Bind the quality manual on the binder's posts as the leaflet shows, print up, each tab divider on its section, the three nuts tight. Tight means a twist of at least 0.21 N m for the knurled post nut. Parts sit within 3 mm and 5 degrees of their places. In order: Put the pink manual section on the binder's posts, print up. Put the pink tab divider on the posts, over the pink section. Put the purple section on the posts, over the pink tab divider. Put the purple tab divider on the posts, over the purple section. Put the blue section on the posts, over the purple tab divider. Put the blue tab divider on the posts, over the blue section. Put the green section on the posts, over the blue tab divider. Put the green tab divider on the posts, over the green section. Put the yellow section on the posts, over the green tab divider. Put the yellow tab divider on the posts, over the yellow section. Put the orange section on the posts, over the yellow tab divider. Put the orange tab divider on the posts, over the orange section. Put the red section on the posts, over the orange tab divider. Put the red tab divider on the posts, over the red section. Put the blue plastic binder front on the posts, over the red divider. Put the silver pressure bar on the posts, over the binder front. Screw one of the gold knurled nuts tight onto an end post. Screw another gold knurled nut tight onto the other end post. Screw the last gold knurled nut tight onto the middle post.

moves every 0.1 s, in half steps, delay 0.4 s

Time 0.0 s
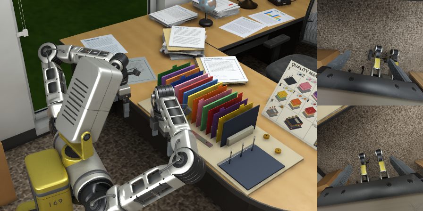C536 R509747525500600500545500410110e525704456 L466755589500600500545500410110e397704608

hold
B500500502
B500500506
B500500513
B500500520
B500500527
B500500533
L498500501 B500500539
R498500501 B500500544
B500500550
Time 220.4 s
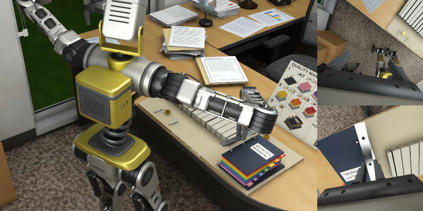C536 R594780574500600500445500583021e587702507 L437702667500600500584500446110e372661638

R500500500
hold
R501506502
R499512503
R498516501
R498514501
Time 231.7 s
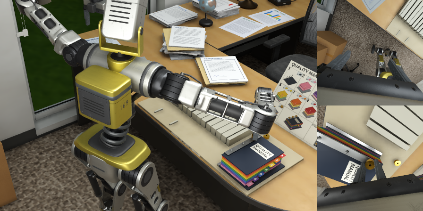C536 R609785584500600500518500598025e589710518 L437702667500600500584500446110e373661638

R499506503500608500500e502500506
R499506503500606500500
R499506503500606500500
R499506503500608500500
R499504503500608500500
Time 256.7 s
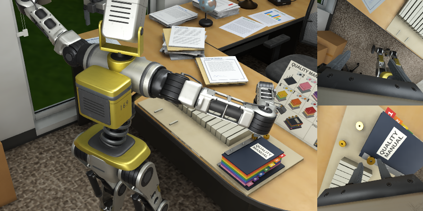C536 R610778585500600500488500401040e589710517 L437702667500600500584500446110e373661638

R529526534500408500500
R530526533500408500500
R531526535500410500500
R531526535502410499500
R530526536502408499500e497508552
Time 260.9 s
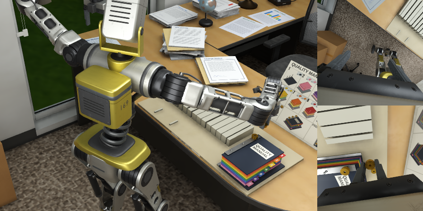C536 R620782598501600500567499574026e591715536 L437702667500600500584500446110e373661638

R433500439498410501500
R433502439499412503500
R434502438499412503500
R435502439498412501500
R437502443500416500500
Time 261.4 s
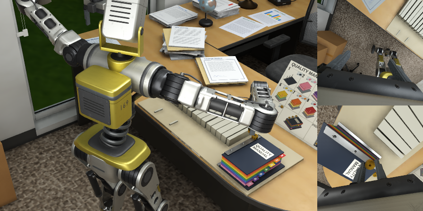C536 R602778582501600500491500600026e589706515 L437702667500600500584500446110e373661638

R442504447501424502500
R460512464499448503500
R481520481498474501500
R494516494500490500500
hold
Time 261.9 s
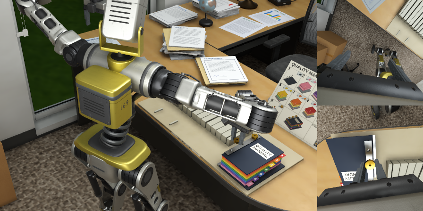C536 R585779566501600500423501563026e584696501 L437702667500600500584500446110e373661638

hold
hold
hold
hold
R501504502
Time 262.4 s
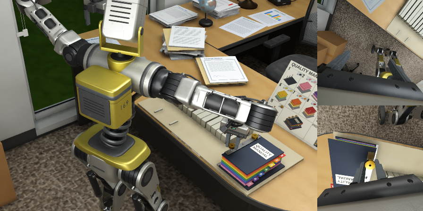C536 R581782563500600500412500548026e583693499 L437702667500600500584500446110e373661638

R503510501
R500514500
R500512500
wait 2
R500500500
hold
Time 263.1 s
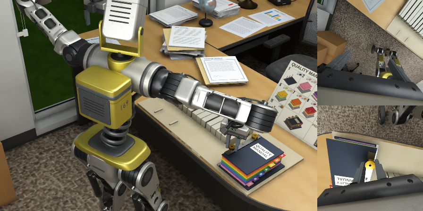C536 R581784563500600500412500548026e583694499 L437702667500600500584500446110e373661638

hold
R500506500
R500510500500508500500
R500508500500546500500
R501504502500588500500
R501504502500608500500
R501504502500614500500
R500504500500614500500
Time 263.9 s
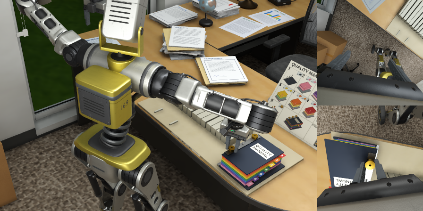C536 R581786563500600499413500550026e584695500 L437702667500600500584500446110e373661638

R500502500500614500500
R501502502500614500500
R501502502500614500500
R501502502500614500500
R500502500500614500500
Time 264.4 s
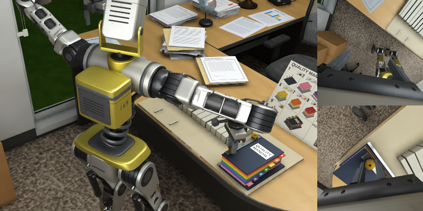C536 R581786563500600500487500599026e583695500 L437702667500600500584500446110e373661638

R500502500499614498500
R500502500499614498500
R501502502500614500500
R501502502500614500500
R501502502500614500500
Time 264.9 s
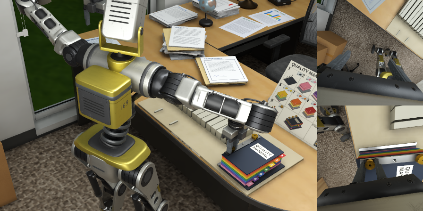C536 R581786562500600500579500562026e583695500 L437702667500600500584500446110e373661638

R501502502500614500500
R501502502500612500500
R501502502500612500500
R501502502500614500500
R501502502500614500500
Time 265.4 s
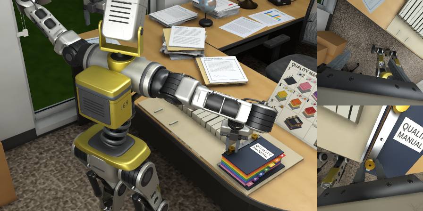C536 R581786562500600500593500464026e583695500 L437702667500600500584500446110e373661638

R501502502500614500500
R501502502500614500500
R501502502500614500500
R501502502498614501500
R501502502498614501500
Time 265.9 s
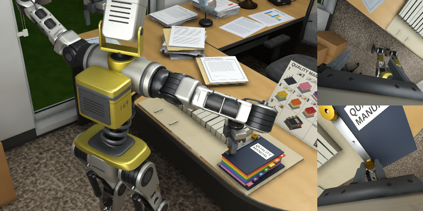C536 R581786563500600500527500404026e583695500 L437702667500600500584500446110e373661638

R501502502500606500500
R501502502500568500500
hold
hold
hold
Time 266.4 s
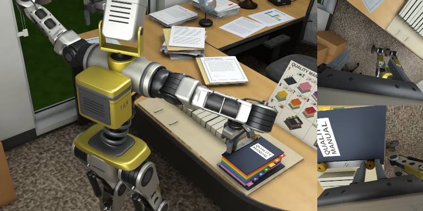C536 R581786563500600500424500435026e584695500 L437702667500600500584500446110e373661638

R501502502500500500510
hold
hold
R499500498
R499500498500476500500
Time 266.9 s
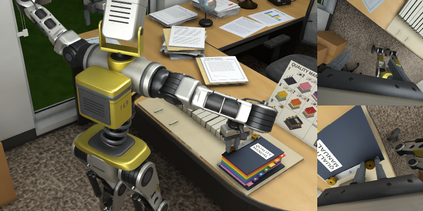C536 R581786563500600500408500461026e584695500 L437702667500600500584500446110e373661638

R499500498500434500500
R502500499500404500500
R502500499500394500500
R500500500500394500500
R500500500500394500500
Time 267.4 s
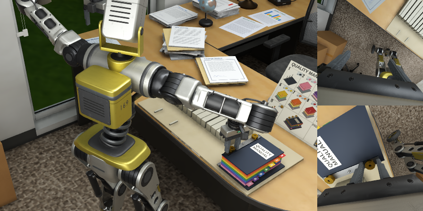C536 R581786563500600500414500450036e584695500 L437702667500600500584500446110e373661638

R500500500500392500500
R500500500500392500500
R500500500500394500500
R500500500500394500500
R500500500500392500500
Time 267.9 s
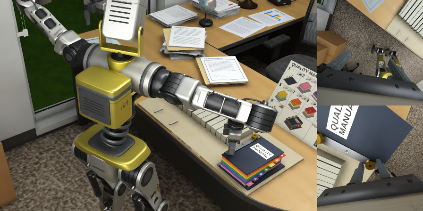C536 R581786563500600500492500400036e584695500 L437702667500600500584500446110e373661638

R500500500500392500500
R500500500500394500500
R500500500500394500500
R500500500500392500500
R500500500500392500500
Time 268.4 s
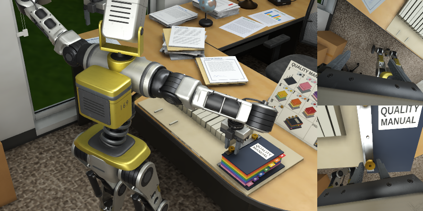C536 R581786563500600500572500431036e584695500 L437702667500600500584500446110e373661638

R500500500500394500500
R500500500500394500500
R500500500500392500500
R500500500500392500500
R500500500500394500500
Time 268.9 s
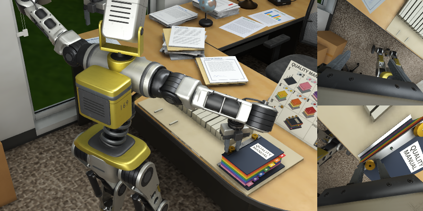C536 R581786563500600500595500531036e584695500 L437702667500600500584500446110e373661638

R500500500500394500500
R500500500500392500500
R500500500500392500500
R500500500500394500500
R500500500500394500500
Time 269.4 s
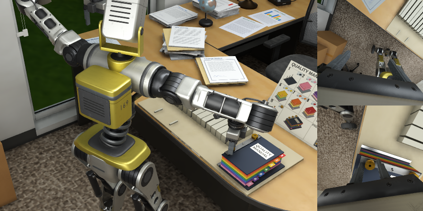C536 R581786563500600500527500596036e584695501 L437702667500600500584500446110e373661638

R500500500501392502500
R500500500501392502500
R500500500500416500463
R500500500500458500500
hold
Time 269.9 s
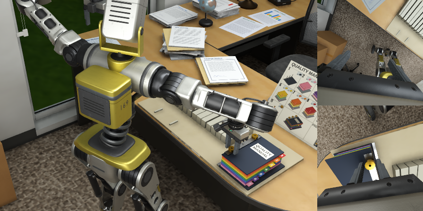C536 R581786563500600500435500576036e584695501 L437702667500600500584500446110e373661638

hold
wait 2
R500500500500544500500
R500500500500588500500
R500500500500606500500
R500500500500606500500
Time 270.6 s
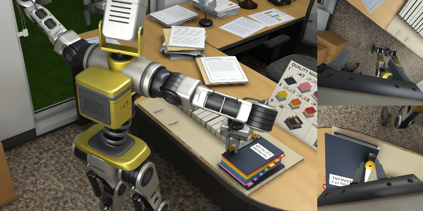C536 R581786563500600500407500537027e584694501 L437702667500600500584500446110e373661638

R500500500500606500500
R500500500500606500500
R500500500499608498500
R500500500499608498500
R500500500500606500500
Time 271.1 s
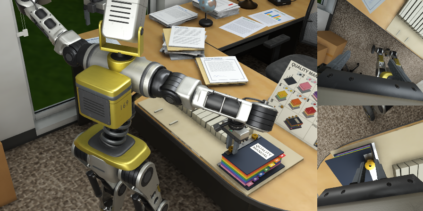C536 R581786563500600500444500583027e584694501 L437702667500600500584500446110e373661638

R500500500500606500500
R501500502500608500500
R501500502500608500500
R501500502500608500500
R501500502500606500500
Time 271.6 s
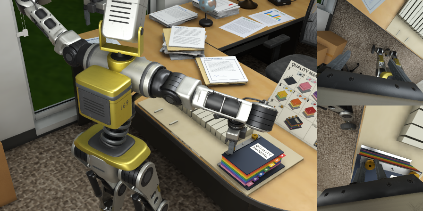C536 R581786563500600500547500588027e584694501 L437702667500600500584500446110e373661638

R501500502500606500500
R501498502500608500500
R501498502500608500500
R501498502500606500500
R501498502500606500500
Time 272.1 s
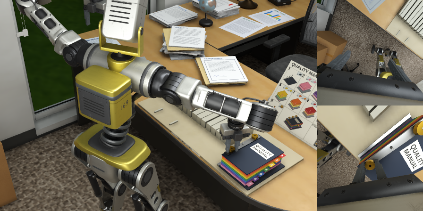C536 R581786563500600500599500510027e584694501 L437702667500600500584500446110e373661638

R501498502500608500500
R501498502500608500500
R501498502500606500500
R501498502500606500500
R501498502500608500500
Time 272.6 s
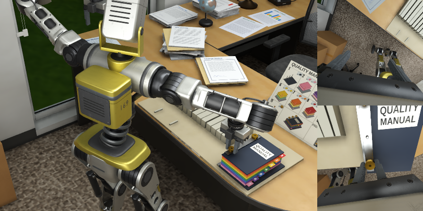C536 R581786563500600500571500430027e584694501 L437702667500600500584500446110e373661638

R501498502500608500500
R501498502500608500500
R501498502500608500500
R501498502500600500500
R500498500500562500500
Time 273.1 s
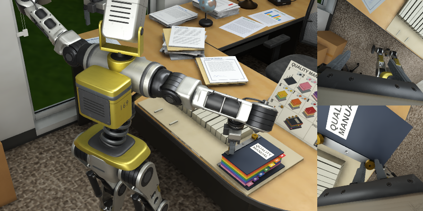C536 R581786563500600500482500402027e584694501 L437702667500600500584500446110e373661638

R500498500500524500500
hold
hold
hold
hold
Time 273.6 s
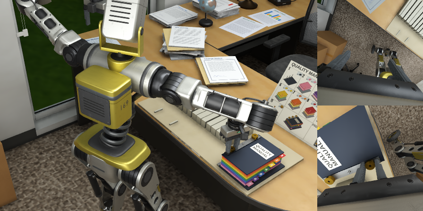C536 R581786563500600500409500458027e584694501 L437702667500600500584500446110e373661638

hold
R501496502
hold
hold
R501496502500500500510
R501496502500500500509
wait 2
R499500498500476500500
R499500498500434500500
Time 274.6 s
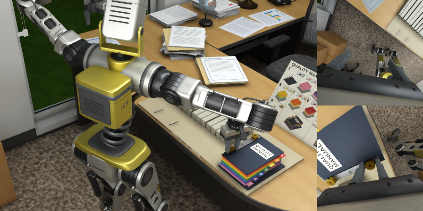C536 R581786563500600500408500460037e584694501 L437702667500600500584500446110e373661638

R500500500500404500500
R500502500500396500500
R500502500500394500500
R500500500500392500500
R500500500500392500500
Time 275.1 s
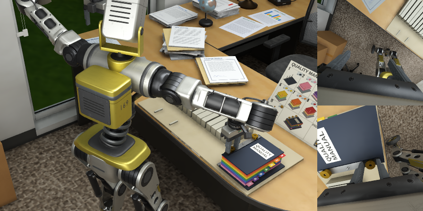C536 R581786563500600500419500441036e584694501 L437702667500600500584500446110e373661638

R499500498498394501500
R500500500500394500500
R500500500500392500500
R500500500500392500500
R498500501500392500500
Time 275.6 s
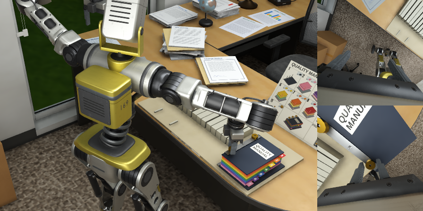C536 R581786563500600500503500400036e584694501 L437702667500600500584500446110e373661638

R500500500500394500500
R500500500500394500500
R500500500500394500500
R500500500500392500500
R500500500500392500500
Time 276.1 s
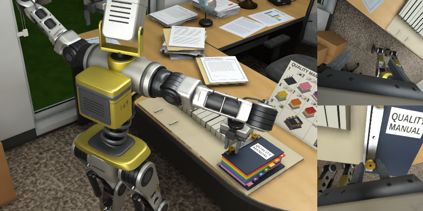C536 R581786563500600500590500456036e584694501 L437702667500600500584500446110e373661638

R500500500500392500500
R500500500500394500500
R500500500500394500500
R500500500500394500500
R500500500500392500500
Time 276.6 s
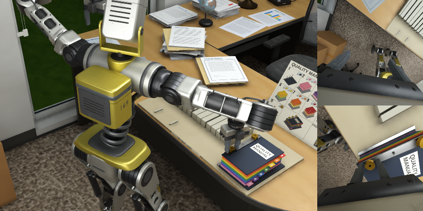C536 R581786563500600500587500550036e584694501 L437702667500600500584500446110e373661638

R500500500500392500500
R500500500500392500500
R500500500500394500500
R500500500500394500500
R500500500500392500500
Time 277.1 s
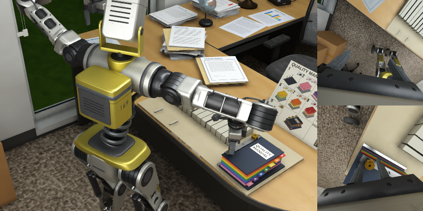C536 R581786563500600500507500600036e584694501 L437702667500600500584500446110e373661638

R500500500501392502500
R500500500501416502500
R502500499500458500500
hold
hold
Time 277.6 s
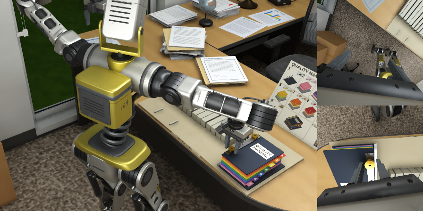C536 R581786563500600500421500561036e584694501 L437702667500600500584500446110e373661638

R500500500500502500464
hold
hold
hold
hold
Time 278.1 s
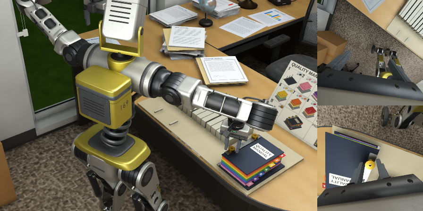C536 R581786563500600500407500536036e584694501 L437702667500600500584500446110e373661638

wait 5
R500502500500544500500
R500502500500586500500
R500502500500606500500
R500500500500608500500
R500500500500608500500
R498500501500606500500
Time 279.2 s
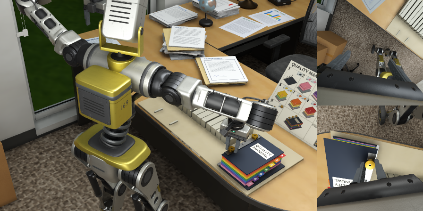C536 R581786563500600500417500555027e584694501 L437702667500600500584500446110e373661638

R498500501500606500500
R498500501500608500500
R498500501500608500500
R498500501500608500500
R499500503500608500500
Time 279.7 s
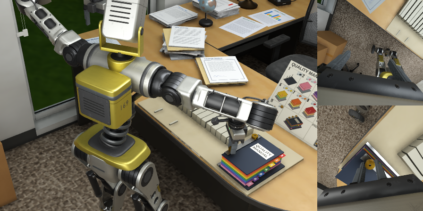C536 R581786563500600500489500599027e584694501 L437702667500600500584500446110e373661638

R499500503498608501500
R499500503498606501500
R499500503500606500500
R499500503500608500500
R499500503500608500500
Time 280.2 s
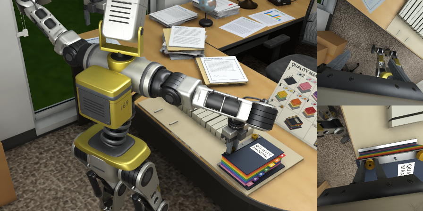C536 R581786562500600500577500564027e584693501 L437702667500600500584500446110e373661638

R499500503500608500500
R501500502500608500500
R502500503500608500500
R502500503500608500500
R501500502500608500500
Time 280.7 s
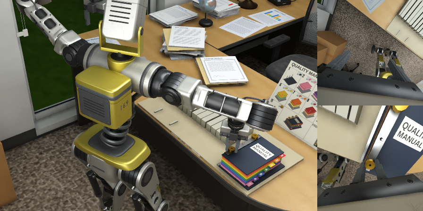C536 R581786562500600500596500472027e584694501 L437702667500600500584500446110e373661638

R501500502500608500500
R501500502500606500500
R501500502499606498500
R501500502499608498500
R501500502500608500500
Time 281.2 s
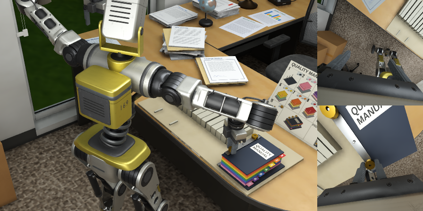C536 R581786563500600500530500405027e584694501 L437702667500600500584500446110e373661638

R503500501500608500500
R503500501500602500500
R501500502500564500500
R500500500500524500500
hold
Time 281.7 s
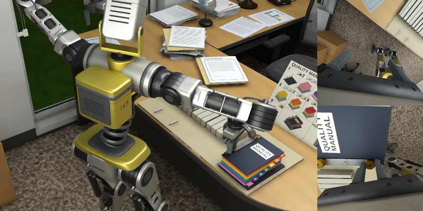C536 R581786563500600500431500428027e584694501 L437702667500600500584500446110e373661638

hold
R500500500500500500510
R500500500500500500509
R500500500500494500500
R500500500500458500500
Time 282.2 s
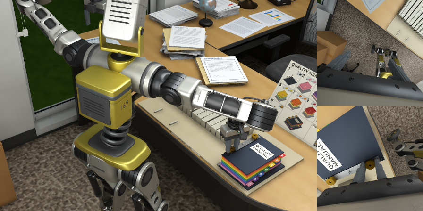C536 R581786563500600500409500459027e584694501 L437702667500600500584500446110e373661638

R500500500500416500500
R500500500500396500500
R500500500500394500500
R500500500500394500500
R500500500500392500500
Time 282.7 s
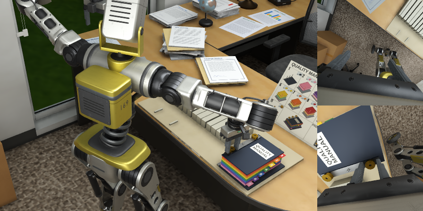C536 R581786563500600500414500449036e584694501 L437702667500600500584500446110e373661638

R500500500500392500500
R500500500500394500500
R500500500500394500500
R500500500500392500500
R500500500500392500500
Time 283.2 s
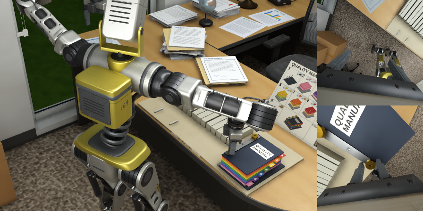C536 R581786563500600500504500400036e584694501 L437702667500600500584500446110e373661638

R502500499500394500500
R502500499500394500500
R500500500500392500500
R500500500500392500500
R500500500500394500500
